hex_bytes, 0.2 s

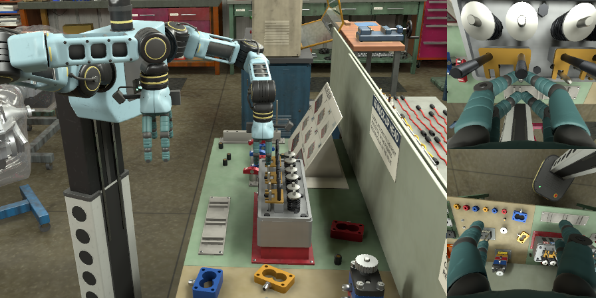R -153 432 1036, 0 100 0, -3 0 100, 112, tips 19 -66 131, 19 66 131, -19 66 131, -19 -66 131. L 105 652 1415, 0 100 0, -7 0 -100, 3, tips 19 9 131, 19 -10 131, -19 -6 130, -19 6 130. Base. Camera 831, -1 40 92, 100 2 0

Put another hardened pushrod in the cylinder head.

800800800800800800000800800800800800800800800800800800800800800800800800800EF38008498128007A481A8007AE812800853812800800800
